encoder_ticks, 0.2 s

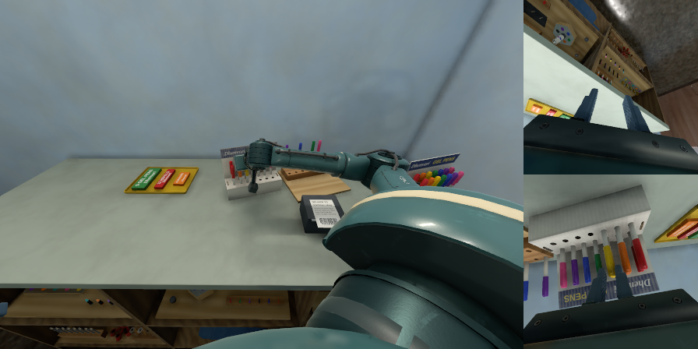R joints 55 66 -58 116 28 -76 73, 549 -367 147, 73 -30 -61, 39 92 1, 17. L joints 120 60 -125 122 -103 59 -125, 467 244 138, 42 -7 -90, 17 99 0, 46. Torso joints 370. Base. Head -40 36. Camera 97 -57 494, 62 -52 -58, -64 -77 0
2677,2795,1383,3364,2370,1181,2876,17,3415,2733,626,3436,877,2723,622,46,370,0,0,2048,1593,2453

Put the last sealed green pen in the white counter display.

2673,2856,1405,3426,2405,1172,2881,17,3415,2733,626,3437,877,2723,622,46,370,0,0,2048,1593,2453
